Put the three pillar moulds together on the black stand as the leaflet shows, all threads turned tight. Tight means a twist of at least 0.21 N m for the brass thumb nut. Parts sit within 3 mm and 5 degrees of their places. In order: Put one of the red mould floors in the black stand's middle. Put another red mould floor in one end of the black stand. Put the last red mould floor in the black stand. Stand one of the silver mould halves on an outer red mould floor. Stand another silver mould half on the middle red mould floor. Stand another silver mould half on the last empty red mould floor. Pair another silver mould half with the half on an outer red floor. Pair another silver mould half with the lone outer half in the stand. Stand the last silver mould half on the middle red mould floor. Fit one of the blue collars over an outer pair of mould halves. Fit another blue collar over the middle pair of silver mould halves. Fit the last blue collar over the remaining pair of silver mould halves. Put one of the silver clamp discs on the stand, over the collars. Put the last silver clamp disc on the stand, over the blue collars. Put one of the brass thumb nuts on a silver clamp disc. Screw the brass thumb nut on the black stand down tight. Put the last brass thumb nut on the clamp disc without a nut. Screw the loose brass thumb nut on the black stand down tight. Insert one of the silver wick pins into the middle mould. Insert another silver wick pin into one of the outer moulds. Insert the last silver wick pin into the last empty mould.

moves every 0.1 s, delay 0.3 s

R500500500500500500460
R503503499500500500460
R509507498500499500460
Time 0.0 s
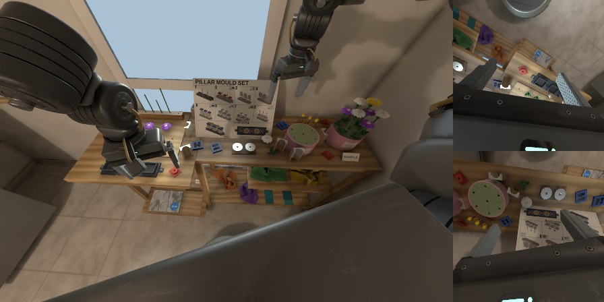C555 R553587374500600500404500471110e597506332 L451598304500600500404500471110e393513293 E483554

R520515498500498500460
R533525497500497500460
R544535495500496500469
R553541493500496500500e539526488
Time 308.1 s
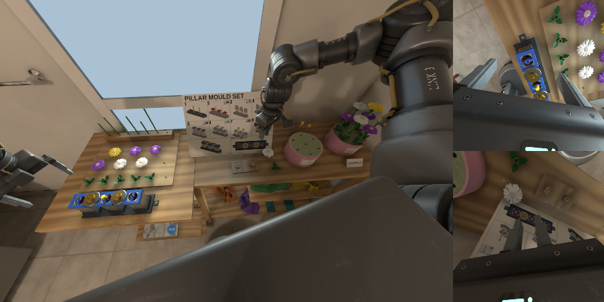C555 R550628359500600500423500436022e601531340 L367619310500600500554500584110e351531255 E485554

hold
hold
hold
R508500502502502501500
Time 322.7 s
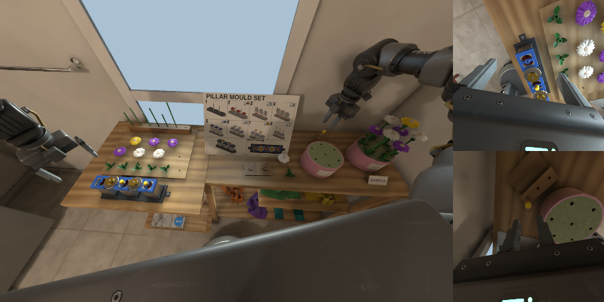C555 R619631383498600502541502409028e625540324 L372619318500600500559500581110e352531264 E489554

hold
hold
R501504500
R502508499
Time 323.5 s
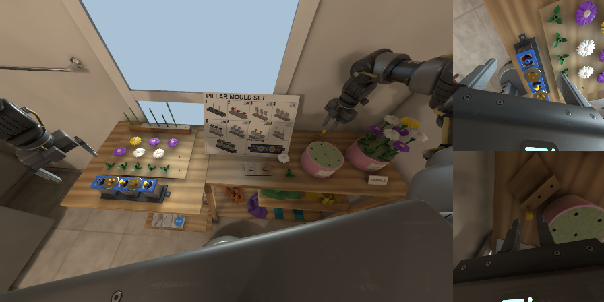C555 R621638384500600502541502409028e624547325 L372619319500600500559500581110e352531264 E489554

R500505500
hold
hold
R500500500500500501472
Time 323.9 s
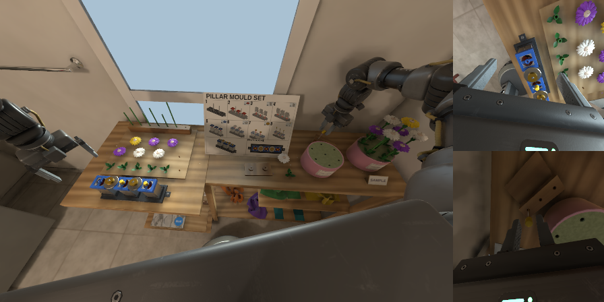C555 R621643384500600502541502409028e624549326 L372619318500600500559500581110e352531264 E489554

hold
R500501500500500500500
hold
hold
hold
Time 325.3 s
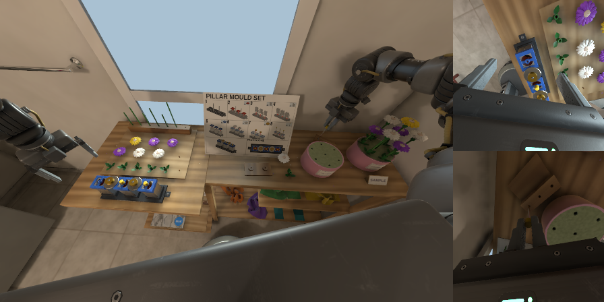C555 R621629384499600503541503409012e625542324 L372619319500600500559500581110e352531264 E489554

R454452491499501500500e487460498
R442466488e483466502
R435482487499501500500e479474506
R432493487499501500500e477482510
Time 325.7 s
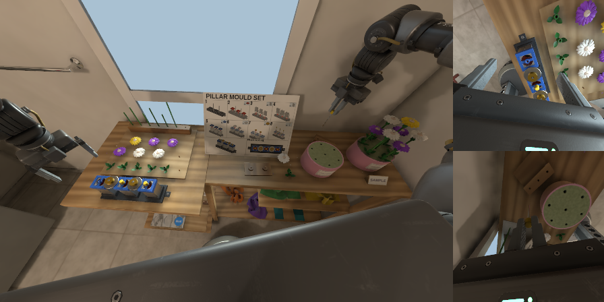C555 R608606382499600503540503409012e623528322 L371619319500600500559500581110e352531264 E489554

R433499487498501500500e475490514
R433501487498501501500e472494516
R433501486499501501500e469496517
R433500486e463493517
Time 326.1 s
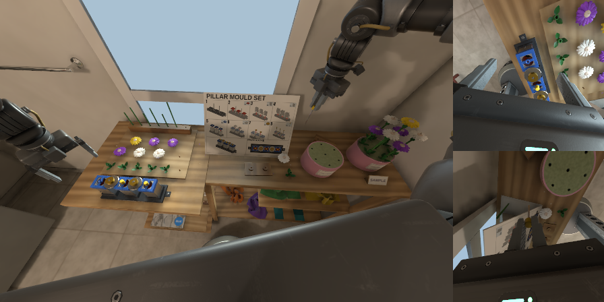C555 R580601376501600502539501408012e613519326 L372620319500600500559500581110e353531264 E489554

R435500487499501501500e459488514
R446500489e463490511
R460501492499501500500
R478501496
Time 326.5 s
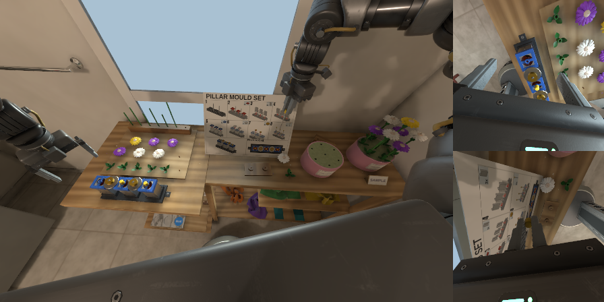C555 R555601371500600501538500408012e602517331 L372619319500600500559500581110e352531264 E489554

R492500498
R499500499
hold
R500500500
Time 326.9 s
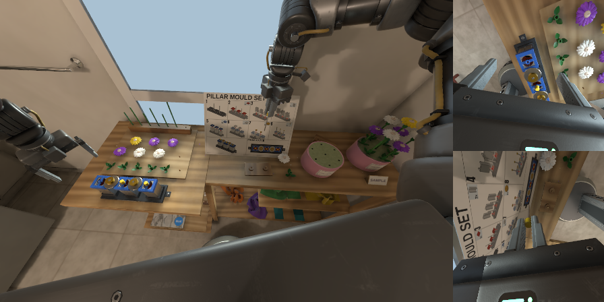C555 R540601368500600500537499407012e589514334 L372620319500600500559500581110e353531264 E489554

hold
hold
B500500505
B500500515
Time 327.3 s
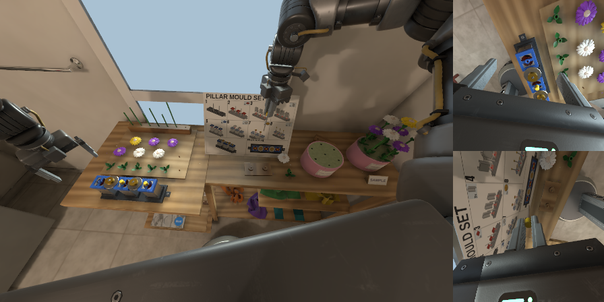C555 R540601368500600500537500407012e589514335 L372620319500600500559500581110e353531264 E489554

B500500527
R497499500 L498501498 B500500537
L497501498 B500500546
B500500555
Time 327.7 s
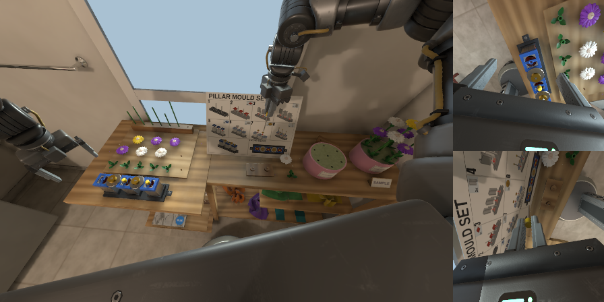C555 R540602368500600500537500407012e588514334 L371619318499600500559500581110e352531264 E489554

B500500563
R500500499 L500499499 B500500569
B500500572
B500500576
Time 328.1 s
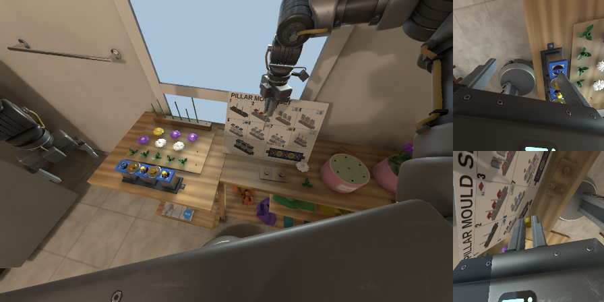C555 R540602368500600500537499407012e589514335 L371620318500600500559500581110e352531264 E489554

L500500499 B500500579
B500500578
B500500578
B500500575
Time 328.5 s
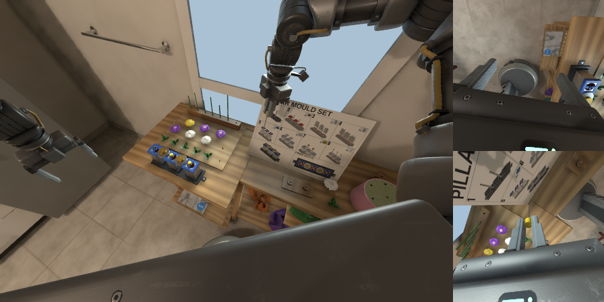C555 R540602368500600499537499407012e589514335 L371620318500600500559500581110e352531263 E489554

B500500571
B500500565
B500500558
B500500550
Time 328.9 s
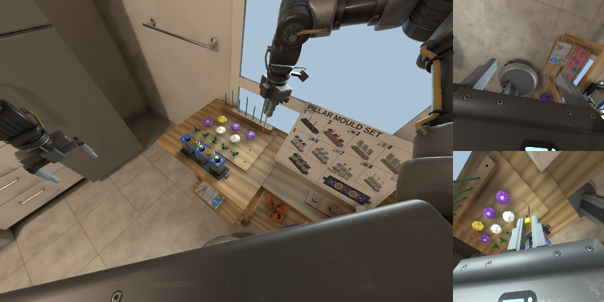C555 R540602368500600499537499407012e592514332 L371620318500600500559500581110e353531268 E489554

B500500541
R502500500 L501499501 B500500531
B500500520
R502500500 L502500501 B500500509
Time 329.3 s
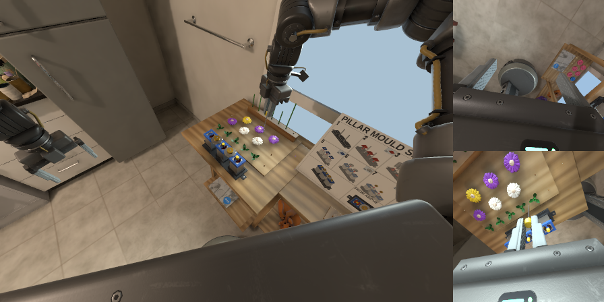C555 R540601368500600500537499407012e589514335 L371620318500600500559500581110e352531264 E489554

R502500500 L502500501
R502500500
hold
L500500500
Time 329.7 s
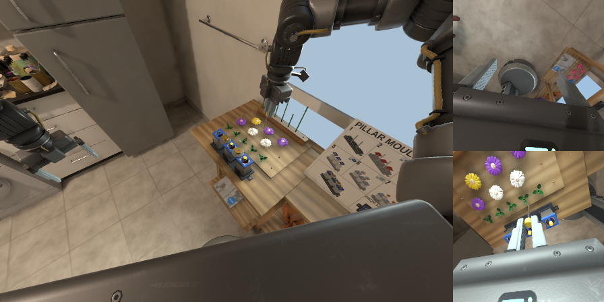C555 R540601368500600500537499407012e589514335 L372620318500600500559500581110e353531264 E489554

hold
hold
hold
R494500502
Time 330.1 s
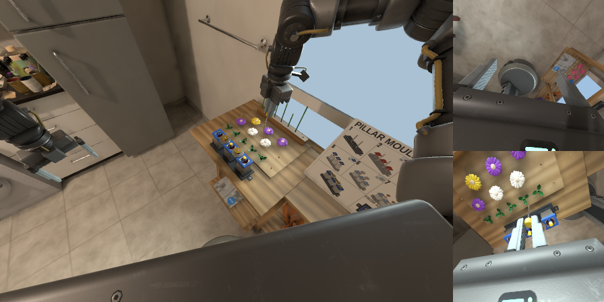C555 R540601368500600500537500407012e589514335 L372620319500600500559500581110e352531264 E489554

R484500504
R468500508
R454500512
R444500514
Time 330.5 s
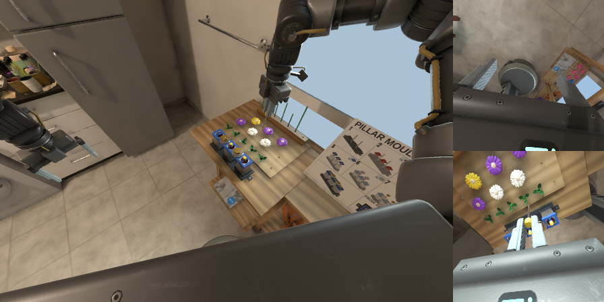C555 R537601369500600500537500407012e585515336 L371619319500600500559500581110e352531264 E489554

R439502516
R438510516e434511504
R442520515
R452529512501499501500
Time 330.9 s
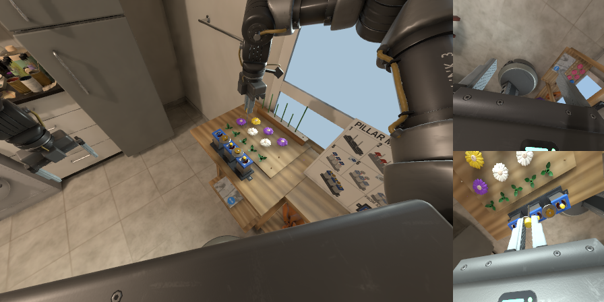C555 R514602374501600499537499407012e563517340 L372620319500600500559500581110e353531264 E489554

R465533510
R481527506
R493518503
R499508501
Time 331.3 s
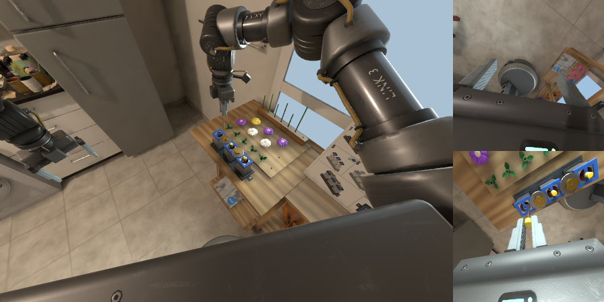C555 R495611379500600499537499407012e543524340 L372620319500600500559500581110e353531264 E489554

hold
hold
hold
R501500500
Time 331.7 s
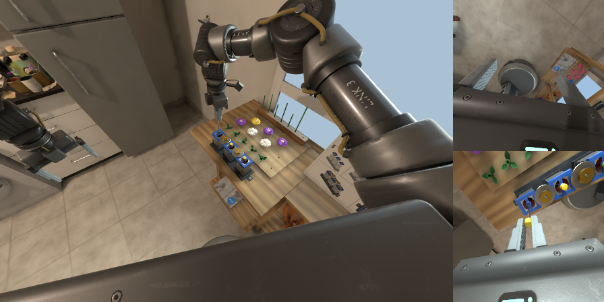C555 R491618380500600500537500407012e536531340 L371620319500600500559500581110e352531264 E489554

R501502500501500500500
R501503499
R501504499
R501505500
